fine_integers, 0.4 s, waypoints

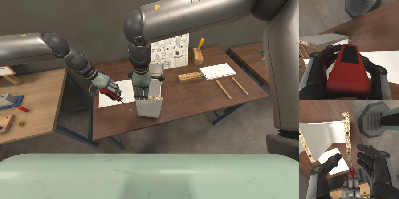R 453 35 292, 1 0 -100, -99 10 -1, 40, tips 0 -29 145, 23 28 146, 0 28 146, -23 28 146. L 474 196 242, -6 -42 -90, 10 90 -43, 35, tips 0 26 144, 23 -26 146, 0 -27 147, -23 12 137. Base. Head 0 57. Camera 126 3 736, 54 0 -84, 0 -100 0
45341,3479,29243,-21018,23302,-82,3981,0,-2937,14476,2303,2805,14621,0,2814,14622,-2303,2816,14642,47408,19609,24182,-1685,-30239,6775,3507,0,2585,14395,2303,-2585,14629,0,-2692,14667,-2303,1175,13724,0,0,0,8,10004

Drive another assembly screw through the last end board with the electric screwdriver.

45146,4763,28841,-20947,23284,10,3997,0,-2930,14484,2303,2872,14641,0,2882,14643,-2303,2888,14614,47379,19542,24305,-1688,-30238,6765,2051,0,-1047,12623,2303,91,13632,0,327,13434,-2303,1186,13726,12,-13,-1,9,10006
